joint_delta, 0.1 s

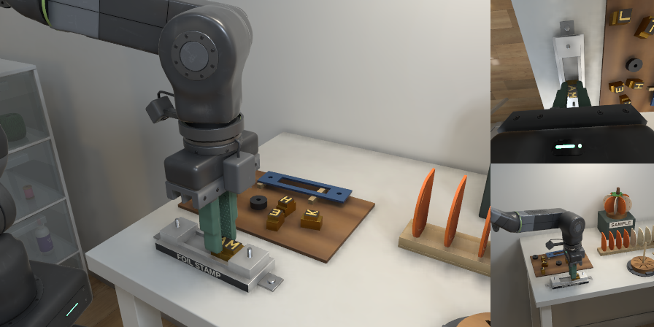R joints -4 23 80 0 77 23, 523 -36 839, 0 0 -100, 33 94 0, 17. Torso joints 196. Camera 688 -443 1144, -27 86 -43, 96 28 -4

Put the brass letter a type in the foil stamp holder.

R500500501500500500515
